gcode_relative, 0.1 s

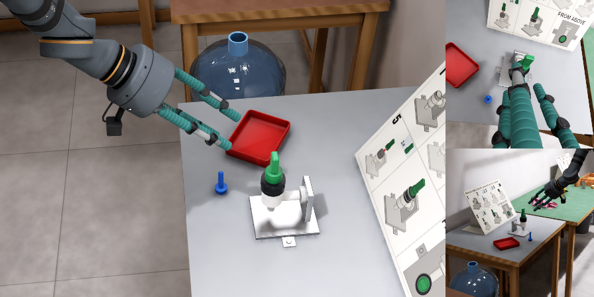R 558 138 214, 74 -4 -67, 56 -52 65, 46. Camera 485 -597 936, 7 69 -72, 99 -11 -1

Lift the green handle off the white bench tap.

G91 G1 X7.6 Y-4.0 Z0.4 A3.1 B0.2 C-2.5 S46.2
